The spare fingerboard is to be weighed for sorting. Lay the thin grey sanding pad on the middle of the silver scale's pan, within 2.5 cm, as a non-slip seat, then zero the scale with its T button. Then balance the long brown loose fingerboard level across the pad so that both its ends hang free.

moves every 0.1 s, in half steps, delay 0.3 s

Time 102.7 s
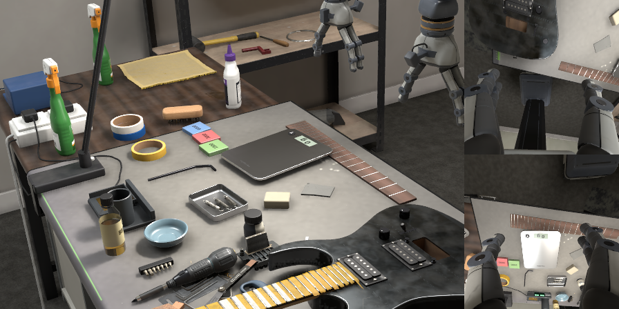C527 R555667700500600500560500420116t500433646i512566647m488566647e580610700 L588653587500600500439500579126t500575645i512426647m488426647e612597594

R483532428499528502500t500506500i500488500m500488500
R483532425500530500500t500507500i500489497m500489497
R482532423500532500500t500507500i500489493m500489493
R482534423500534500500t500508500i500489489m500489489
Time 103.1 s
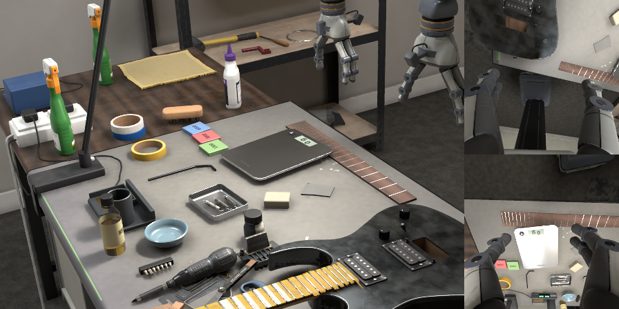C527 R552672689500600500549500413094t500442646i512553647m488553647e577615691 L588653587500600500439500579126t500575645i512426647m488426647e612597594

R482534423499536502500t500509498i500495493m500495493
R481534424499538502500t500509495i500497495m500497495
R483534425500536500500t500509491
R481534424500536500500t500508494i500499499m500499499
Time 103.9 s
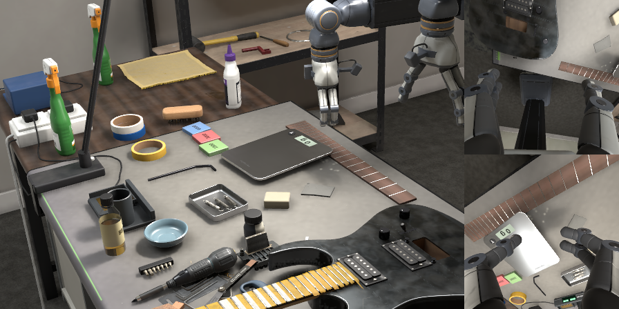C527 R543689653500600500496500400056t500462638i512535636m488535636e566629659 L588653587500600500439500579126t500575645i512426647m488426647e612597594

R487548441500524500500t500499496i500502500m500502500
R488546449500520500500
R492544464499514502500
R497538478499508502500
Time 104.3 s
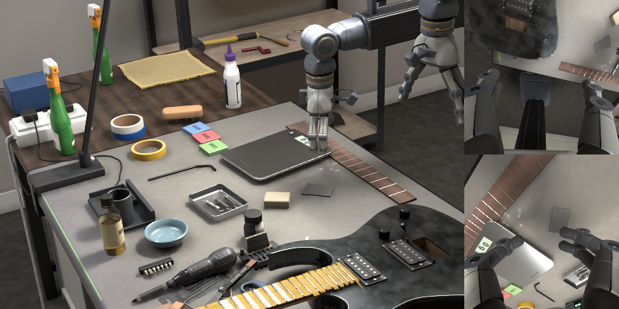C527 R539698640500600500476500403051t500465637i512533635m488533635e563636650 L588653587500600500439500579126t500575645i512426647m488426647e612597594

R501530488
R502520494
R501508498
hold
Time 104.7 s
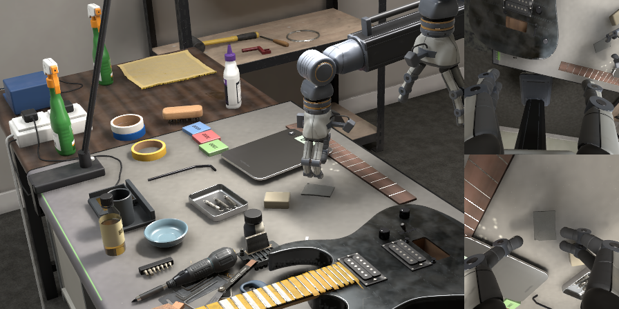C527 R537708631500600500465500406055t500463634i512535635m488535635e560645642 L588653587500600500439500579126t500575645i512426647m488426647e613597594

hold
hold
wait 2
R504494501
hold
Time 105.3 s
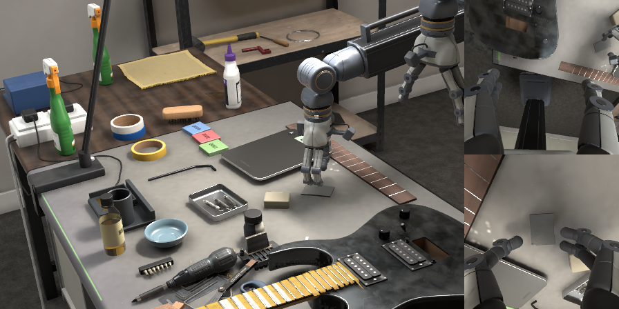C527 R537711631500600500465500406055t500463634i512535635m488535635e560647641 L588653587500600500439500579126t500575645i512426647m488426647e613597594

hold
R500496500
hold
R502506501
R502522501
R502532501
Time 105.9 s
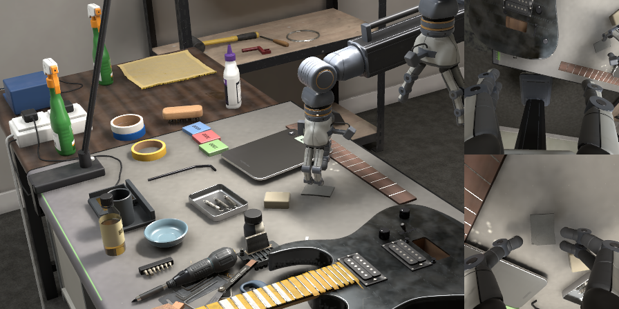C527 R537711631500600500465500406055t500463634i512535635m488535635e560647641 L588653587500600500439500579126t500575645i512426647m488426647e613597594

R502530501500498500500
R503522500
R503516500
R501510498
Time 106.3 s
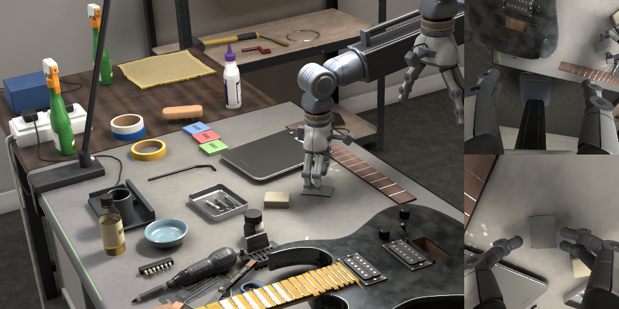C527 R537715631500600500465500406055t500463634i512535635m488535635e560651641 L588653587500600500439500579126t500575645i512426647m488426647e613597594

hold
R502498501
R502498501
hold
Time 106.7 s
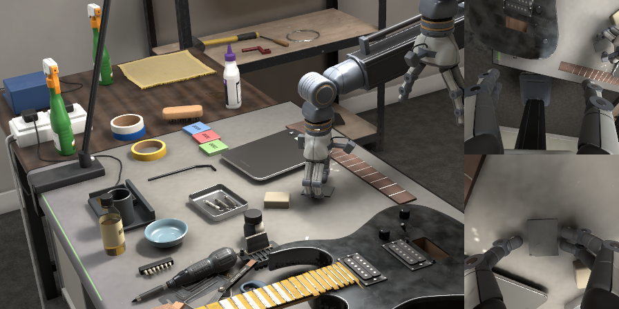C527 R537720631500600500466500406055t500463634i512535635m488535635e560654641 L588653587500600500439500579126t500575645i512426647m488426647e613597594

R502500501t500504496i500497496m500497496
R502506501t500506499i500496499m500496499
R502508501t500511497i500492498m500492498
Rt500513496i500490498m500490498
R502500501
R502492501t500506496i500492495m500492495
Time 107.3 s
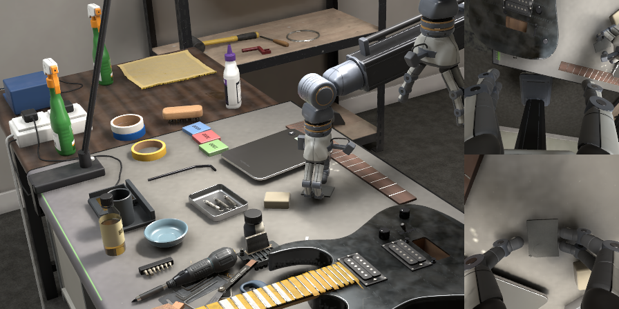C527 R537720631500600500466500406050t500466632i512533633m488533633e560655641 L588653587500600500439500579126t500575645i512426647m488426647e612597594

R502478501t500514494i500487495m500486495
R503464500t500511496i500489496m500488496
R503460500t500508498
R503466500t500503500
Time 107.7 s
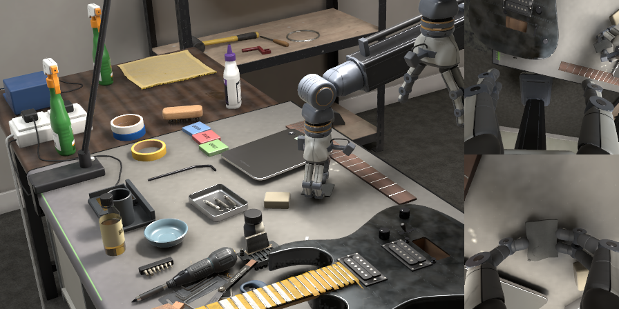C527 R537720631500600500466500406036t500474629i512527631m488527632e560655641 L588653587500600500439500579126t500575645i512426647m488426647e612597594

R502476501t500493504i500505503m500505503
hold
hold
hold
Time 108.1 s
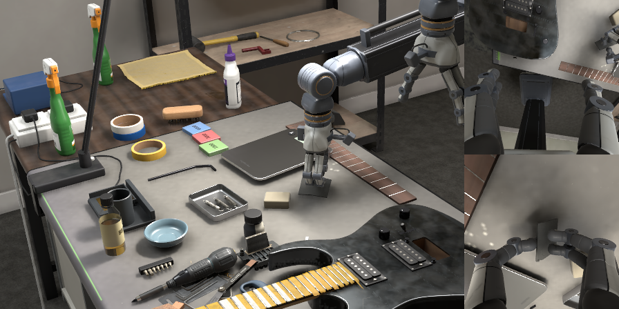C527 R537713631500600500466500406014t500485626i512516627m488516628e560648641 L588653587500600500439500579126t500575645i512426647m488426647e613597594

R500498500500502500500
R500498500500504500500t500492500i500508500m500508500
R499500502500506500500t500486505i500514505m500514505
R497502500500506500500
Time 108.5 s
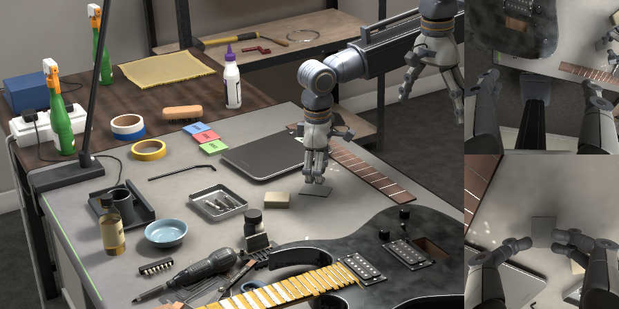C527 R537712631500600500466500406027t500478629i512521630m488521631e560648641 L588653587500600500439500579126t500575645i512426647m488426647e613597594

R497502500500506500500
R497504500500506500500t500497501
R499508502
R499510502500504500500
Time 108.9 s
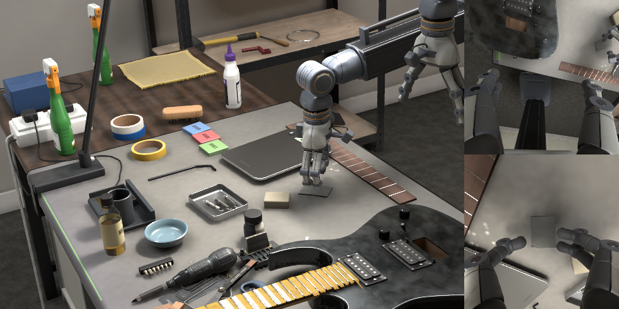C527 R536713631500600500463500407049t500466633i512532634m488532634e559649641 L588653587500600500439500579126t500575645i512426647m488426647e613597594

R500510500
R502512501
R502512501
R502510501
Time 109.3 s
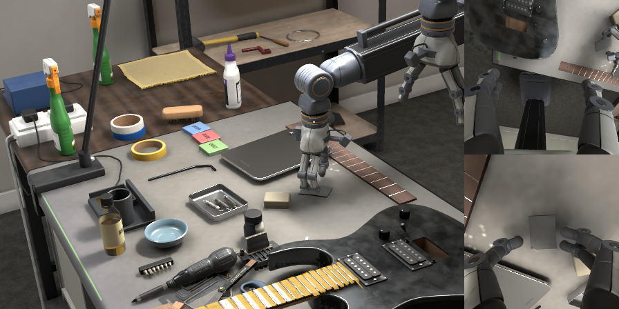C527 R536715631500600500459500409054t500464634i512535635m488535636e558651641 L588653587500600500439500579126t500575645i512426647m488426647e613597594

R503510500
R503508500
R502506501
R502504501499500502500
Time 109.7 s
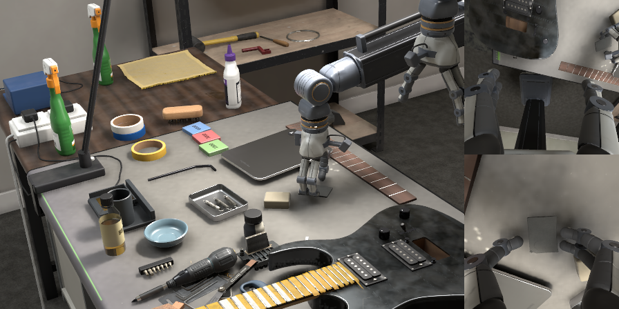C527 R536718631500600500459500409055t500464634i512535635m488535636e558653641 L588653587500600500439500579126t500575645i512426647m488426647e613597594

Rm500501500
hold
hold
R502506501t500503496i500497496m500497496
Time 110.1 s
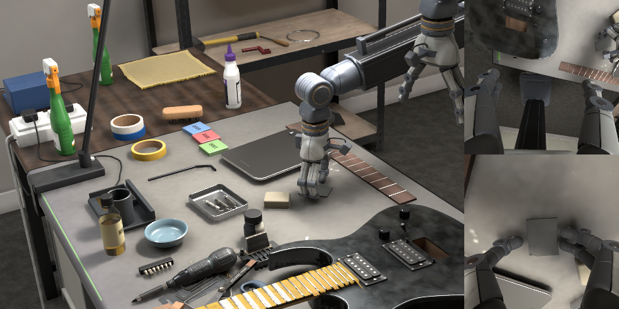C527 R536720631500600500459500409054t500464634i512535635m488535635e559655642 L589653587500600500439500579126t500575645i512426647m488426647e613597594

R502508501t500505499i500496499m500496499
Rt500511497i500492498m500492498
Rt500513496i500490498m500490498
R502498501i500491498
R502488501t500507496i500492495m500491495
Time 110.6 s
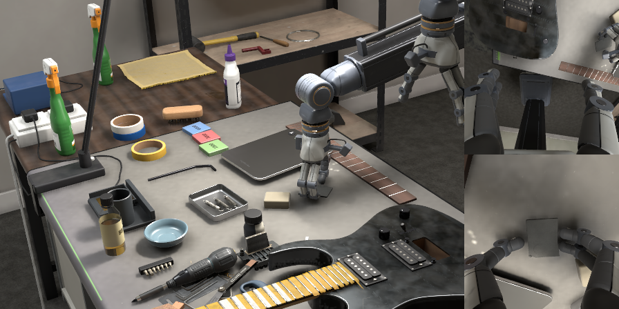C527 R536720631500600500459499409049t500467631i512533633m488533633e559655642 L589653587500600500439500579126t500575645i512426647m488426647e612597594

R502472501t500514494i500486494m500484494
R502460501t500512496i500488495m500487495
R502462501i500492498m500491498
R502470501t500503501i500496500m500496500
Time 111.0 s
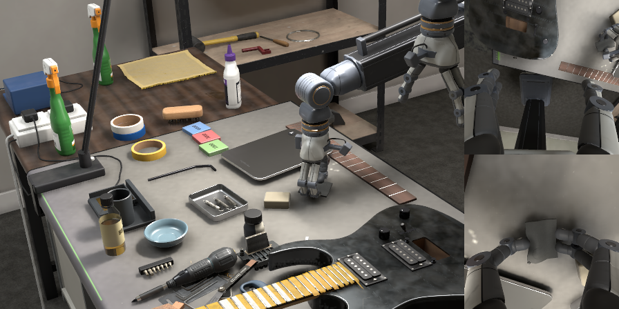C527 R536719631500600500459500409032t500476628i512525630m488525630e559655642 L588653587500600500439500579126t500575645i512426647m488426647e612597594

R501482498m500499501
R503492500t500499502i500499501
Rt500491503i500507503m500507502
Rm500506502
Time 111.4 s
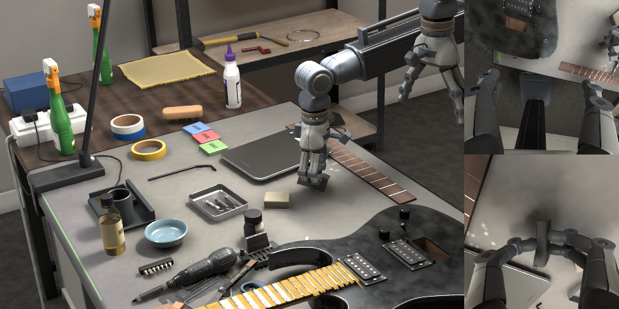C527 R536713631500600500459500409013t500486626i512515627m488515628e559649642 L588653587500600500439500579126t500575645i512426647m488426647e613597594

Rt500493502
Ri500503501
hold
hold
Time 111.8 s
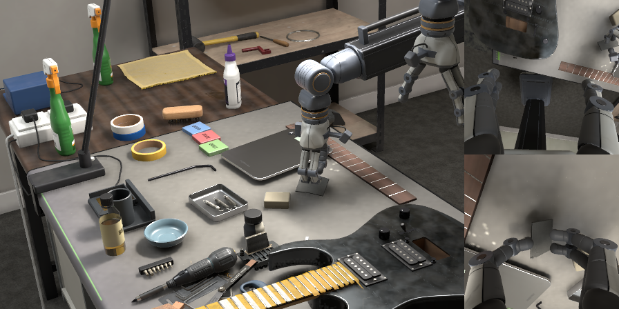C527 R536713631500600500459500409026t500478629i512521630m488521630e559648642 L588653587500600500439500579126t500575645i512426647m488426647e613597594

R500496503500502500500t500492500i500509500m500509500
R499498504500504500500t500487505i500514505m500514505
R498500506500506500500m500513505
R497502508500508500500
R497504510500508500500t500497501
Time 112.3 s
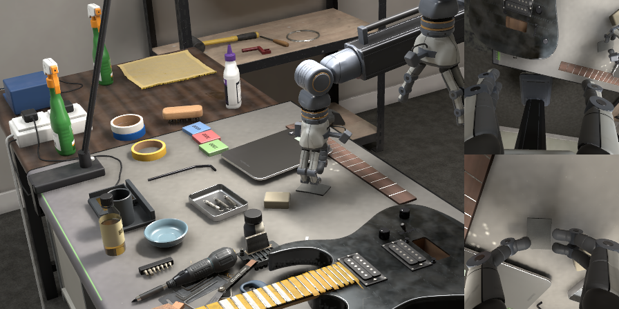C527 R535713631500600500458500409034t500474630i512525631m488525631e559648642 L588653587500600500439500579126t500575645i512426647m488426647e613597594

R497506510500508500500
R497508508500508500500
R499512504500506500500
R500514503
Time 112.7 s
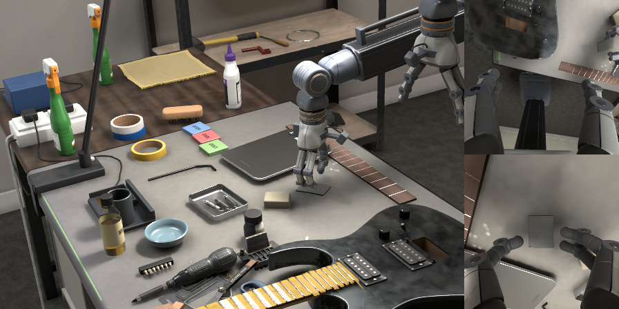C527 R535714633500600500453500412054t500464634i512535635m488535635e558649643 L588653587500600500439500579126t500575645i512426647m488426647e613597594

R502512501
R502510501
R503510500
R504508501
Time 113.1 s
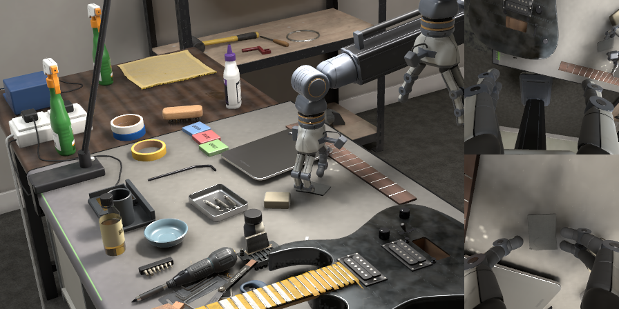C527 R534717634500600500450500413055t500464634i512535635m488535635e557652644 L588653587500600500439500579126t500575645i512426647m488426647e613597594

R504506501t500501499i500499498m500499498
R502504501t500503496i500499499m500500499
R502508501t500505498i500497499m500497499
R503508500t500510497i500493499m500493499
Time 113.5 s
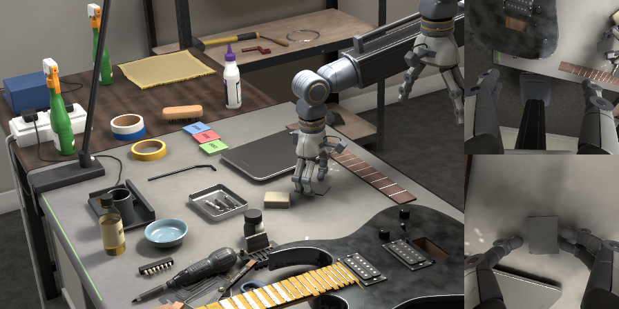C527 R534720634500600500450500413055t500464634i512535635m488535635e557654644 L588653587500600500439500579126t500575645i512426647m488426647e613597594

Rt500513496i500489498m500489498
hold
Rt500509496i500489495m500489495
Rt500514494i500487494m500485494
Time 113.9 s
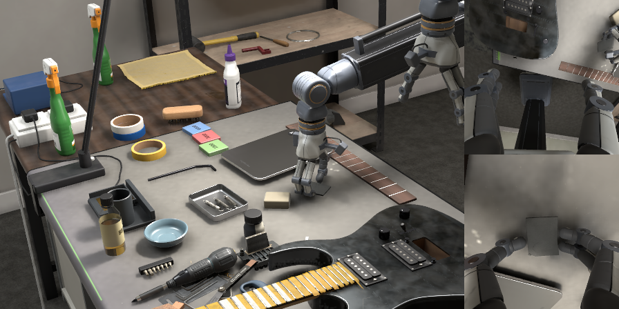C527 R534720634500600499450499413044t500471631i512531633m488531633e557655644 L589653587500600500439500579126t500575645i512426647m488426647e612597594

Rt500509497i500491496m500489496
Rt500503500i500497500m500495499
hold
Rt500501501i500499501m500498500
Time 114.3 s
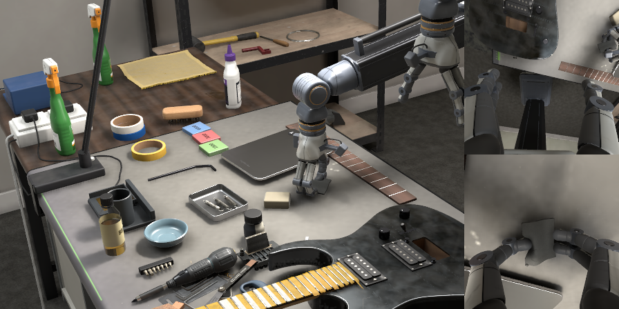C527 R534721634500600500450500413025t500480627i512521629m488522629e557656644 L588653587500600500439500579126t500575645i512426647m488426647e612597594

Rt500504499i500497500m500497500
hold
Rt500502499i500498500
Rt500503499i500497500m500496499
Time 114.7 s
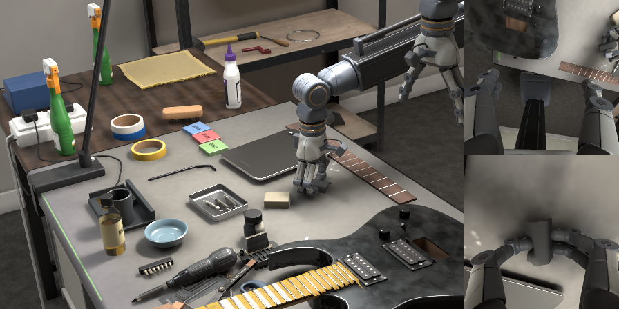C527 R534721634500600500450500413023t500481628i512520629m488520629e557656644 L588653587500600500439500579126t500575645i512426647m488426647e613597594

Rt500506498i500494499m500493498
R502496501t500507497i500494498
R502492501t500508497i500493498m500492498
R500486500t500507498i500493498m500493498
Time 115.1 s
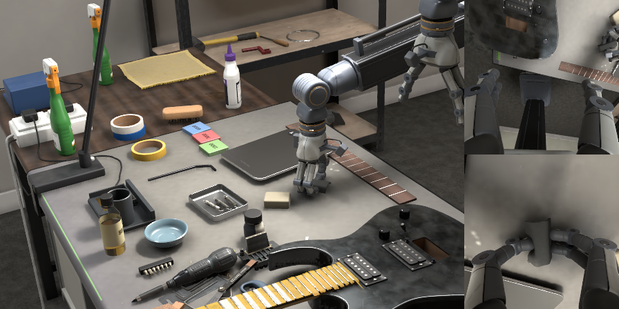C527 R534721634500600500450500413019t500483628i512518630m488519630e557656644 L588653587500600500439500579126t500575645i512426647m488426647e613597594

R500482500m500493498
R500478500t500504500i500494498
R500472500t500502501i500496499m500496499
R501470498t500500502i500498501m500498501
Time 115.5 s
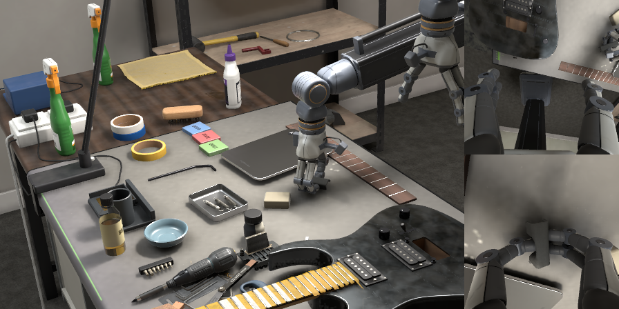C527 R534720634500600500450500413008t500489625i512514629m488514629e557655644 L588653587500600500439500579126t500575645i512426647m488426647e613597594

R503470500t500499502i500500501m500500501
R503474500t500499502
R502484501i500500501m500500501
hold
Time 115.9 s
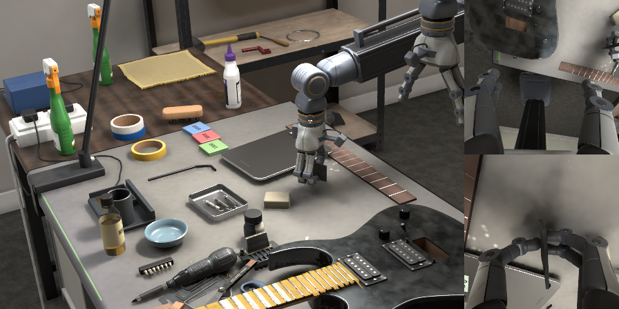C527 R534715634500600500450500413002t500491627i512510629m488510629e557651644 L588653587500600500439500579126t500575645i512426647m488426647e613597594

Rt500499501
Rt500495501i500504500m500504500
R500494503500498500500t500501500i500499500m500499500
R495484514499490502500t500504499i500497499m500497499
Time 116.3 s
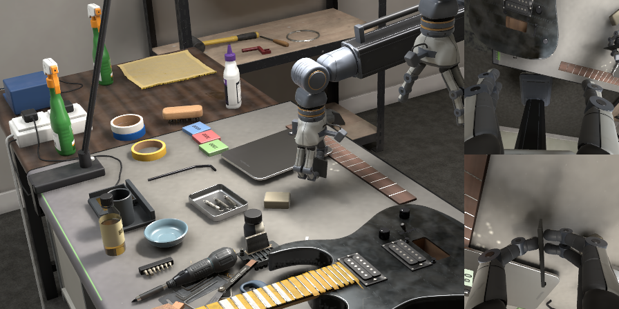C527 R534712634500600500450500413004t500490628i512510630m488510630e557648644 L588653587500600500439500579126t500575645i512426647m488426647e613597594

R486474529496478505500t500501500i500500501m500500501
R477470545494462508500t500504501i500496501m500496501
R470472557493448510500t500498501i500496501m500496501
R468478564495440511500i500495500m500495500
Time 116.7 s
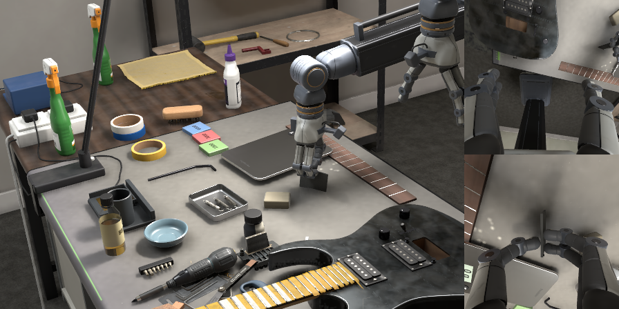C527 R533711636499600499455499411002t500491628i512510630m488510630e557647645 L588653587500600500439500579126t500575645i512426647m488426647e613597594

R468488564493440512500t500500499i500499499m500499499
R469494562492440511500t500504498i500500498m500500498
R468498561492438511500t500505498i500499498
R465502564493438512500i500498498m500499499
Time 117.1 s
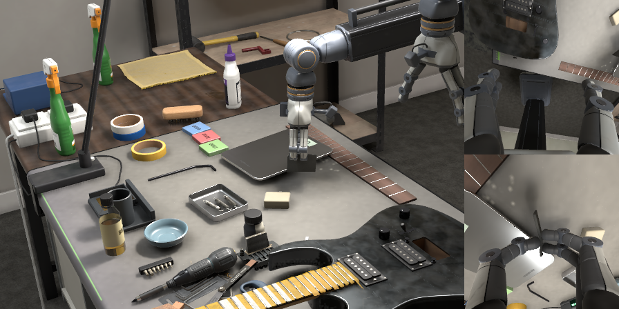C527 R526706648494600493492493401001t500489630i512507631m488507631e555643658 L588653587500600500439500579126t500575645i512426647m488426647e613597594

R468508564495442511500i500497499m500497499
R475524551496452509500t500503498
R484534535495466506500
R495532516498482503500t500504498i500496498
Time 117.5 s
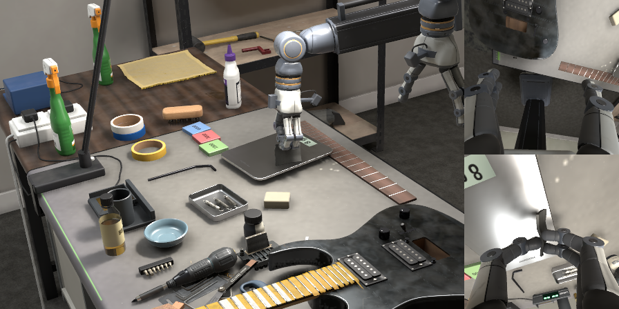C527 R519707661491598484537488408000t500492629i512508630m488508630e550644674 L588653587500600500439500579126t500575645i512426647m488426647e612597594

R501520506t500502499i500497499
Rt500501500i500499500m500501500
R504502501t500499500i500501500m500502500
Rt500497500i500502500m500504500
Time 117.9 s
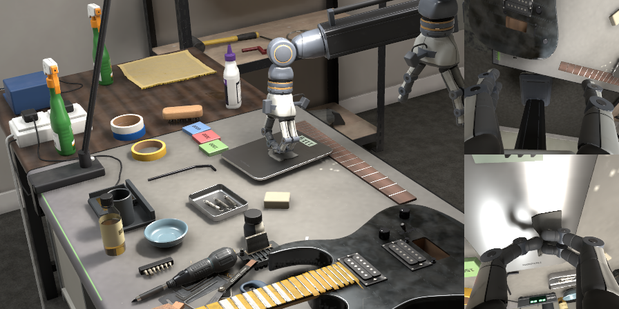C527 R515713667491597479556487418000t500492628i512508630m488506630e546650683 L588653587500600500439500579126t500575645i512426647m488426647e612597594

Rt500496500i500504500m500505500
Rt500493501i500506500m500507501
Rt500490502i500509500m500508501
Rt500493501
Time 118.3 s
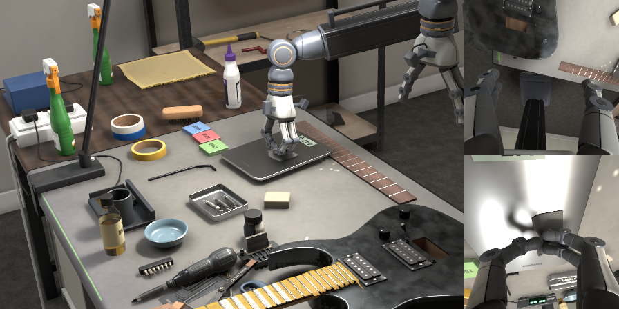C527 R515714667491597479556488418002t500490628i512509630m488508630e546651683 L588653587500600500439500579126t500575645i512426647m488426647e612597594

Rt500496500i500504500
hold
R502496501t500496500i500504500m500505500
R499494504502500501500t500488501i500512500m500513500
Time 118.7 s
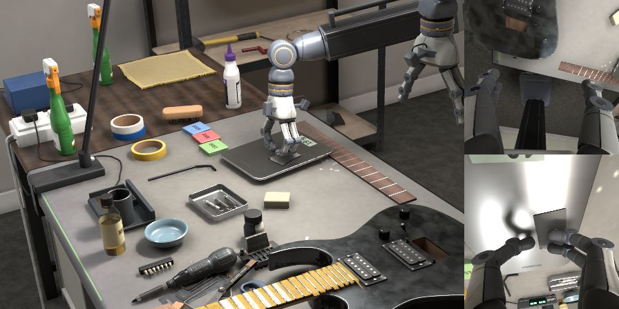C527 R515714667491597479556488418019t500481630i512517630m488516631e546651683 L588653587500600500439500579126t500575645i512426647m488426647e612597594

R496492509503500502500t500486501i500514500m500514500
R493488512505502504500m500511500
R493486517506502505500
R491486518506500505500i500502500
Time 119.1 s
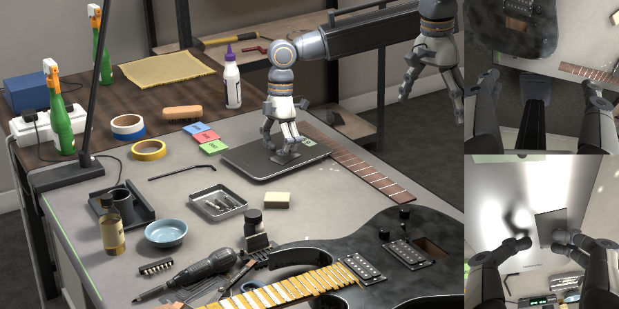C527 R515714668491598480556489418032t500475630i512524630m488524631e546651683 L588653587500600500439500579126t500575645i512426647m488426647e612597594

R490484520505500506500t500499499
R490484520505500506500
R491484518506500505500
R492484514505502504500
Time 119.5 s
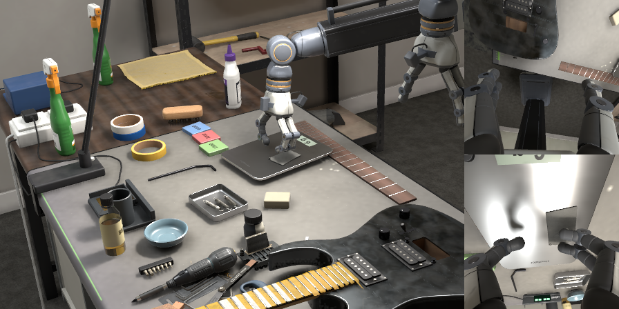C527 R513712671488598484555494417048t500467630i512532630m488532631e546649684 L588653587500600500439500579126t500575645i512426647m488426647e612597594

R495486511505502504500
R500490507
hold
hold
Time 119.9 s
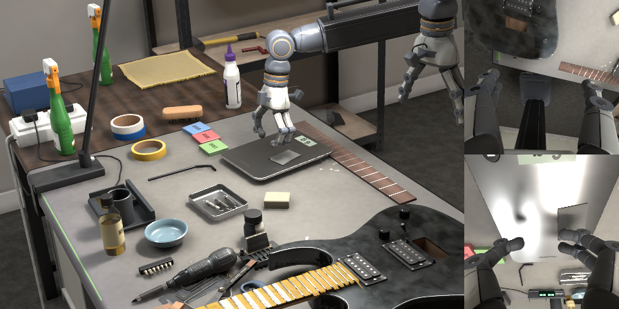C527 R510709675484598489555499416048t500466629i512532630m488532631e545646685 L588653587500600500439500579126t500575645i512426647m488426647e612597594

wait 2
R508498486503498500500
R520500470504498501500
R533504452509496504500
R540508445511496505500
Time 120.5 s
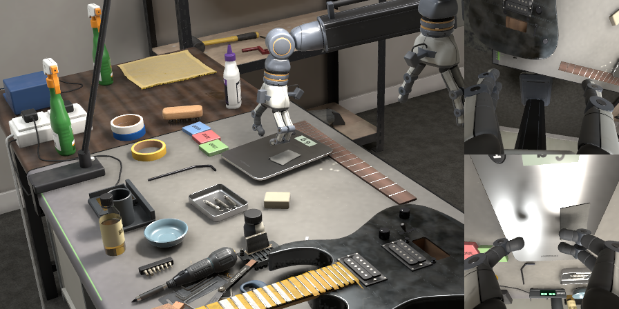C527 R510709676484598489555500416048t500466629i512532630m488532631e545646685 L588653587500600500439500579126t500575645i512426647m488426647e612597594

R532516456509496504500
R518524476505498504500
R507522490
R502514497
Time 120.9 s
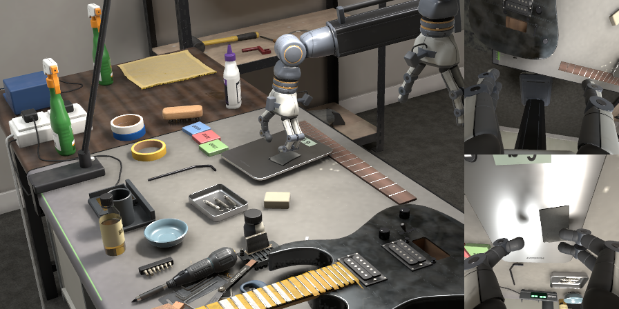C527 R516710667482598494557506418048t500466629i512532630m488532631e552647675 L588653587500600500439500579126t500575645i512426647m488426647e612597594

hold
hold
hold
R502496501i500501501
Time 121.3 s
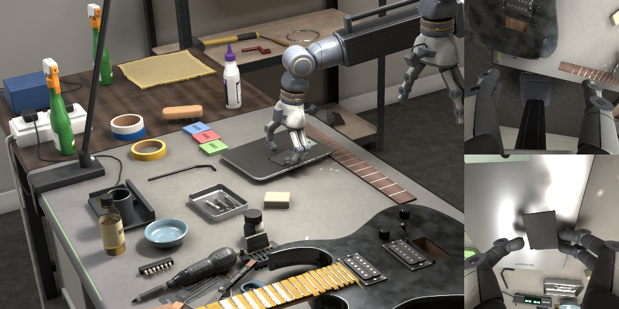C527 R518715664480598496557509419048t500466629i512532630m488532631e554651671 L588653587500600500439500579126t500575645i512426647m488426647e612597594

R500494503
R497496508i500501501
R491496513
R487496518
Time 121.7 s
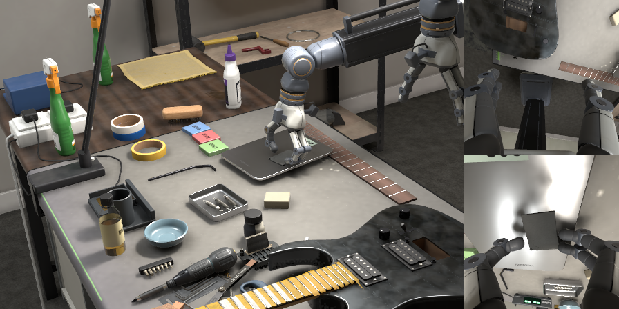C527 R518715664481598496557508419048t500466629i512532630m488532631e554651671 L588653587500600500439500579126t500575645i512426647m488426647e612597594

R483496523
R483496523
R482498521
R485498517
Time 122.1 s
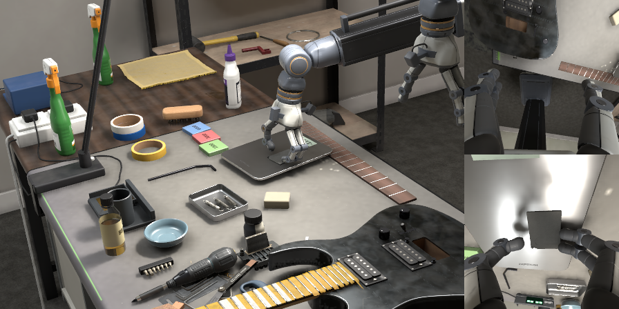C527 R516715666481598496557508419049t500466629i512532631m488532631e552651673 L588653587500600500439500579126t500575645i512426647m488426647e612597594

R489496515i500499500
R492496511
R494498508
hold
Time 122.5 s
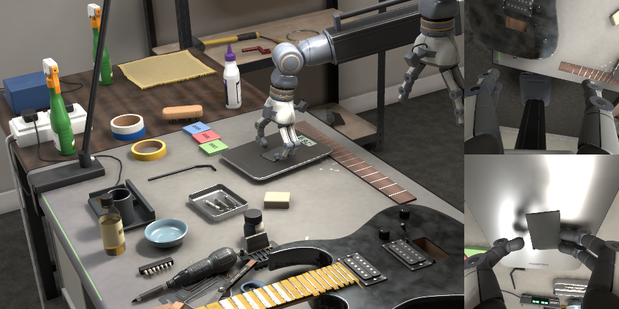C527 R512715670481598496557508419049t500466629i512533631m488532631e548651677 L588653587500600500439500579126t500575645i512426647m488426647e612597594

hold
hold
R504484498
R508470499498506499500
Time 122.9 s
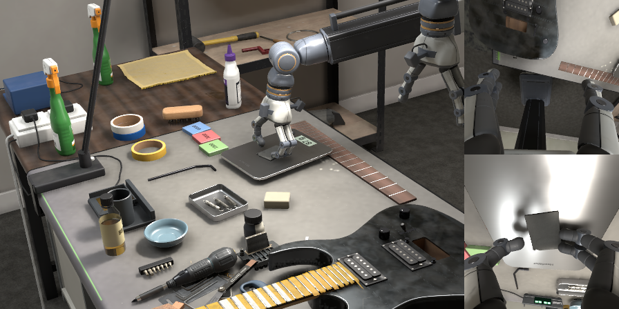C527 R510715672481598496557508419048t500466629i512532631m488532631e547651678 L588653587500600500439500579126t500575645i512426647m488426647e612597594

R517460510495522494500
R524462525491538488500
R530476537488546486500
R531490543486550485500
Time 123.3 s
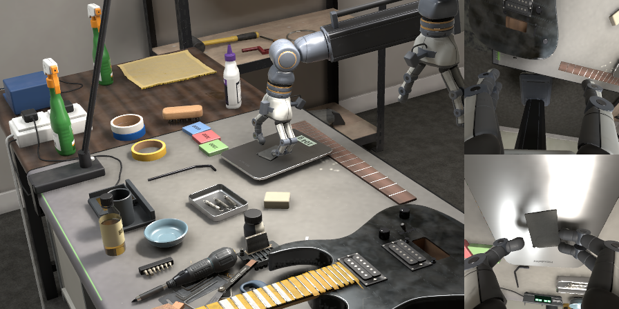C527 R511711672481598496554507416048t500466629i512532631m488532631e547647679 L588653587500600500439500579126t500575645i512426647m488426647e612597594

R530496547485552484500
R530498547485552484500
R532500548486550485500
R532500548488546486500
